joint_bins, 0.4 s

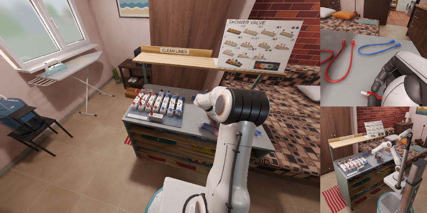R joints -4 32 101 -76 62 140, 705 -129 866, 43 -11 -89, -24 -97 1, 0, tips 25 49 155, 26 79 157, 10 61 92, -14 58 82, -31 58 74. Torso joints 470. Base. Head 14 43. Camera 22 176 1541, 71 17 -69, 23 -97 0

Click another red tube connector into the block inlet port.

128 121 128 131 132 120 0 130 139 121 130 118 121 128 129 128 128 129 128 128 128 128 128 128 128 128 128 128
